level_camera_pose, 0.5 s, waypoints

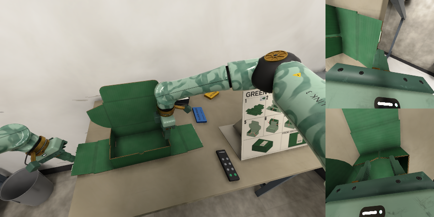R 11 483 374, 0 100 0, 25 0 -97, 54. L -389 552 278, 43 90 11, -88 44 -20, 0. Base. Camera 568, 0 68 73, 100 0 0
R503621343500600500525500403054 L403638319543590511412544480000 B500500500

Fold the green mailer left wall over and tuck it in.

R503623344500600500525500403054 L412630322559579515423561483001
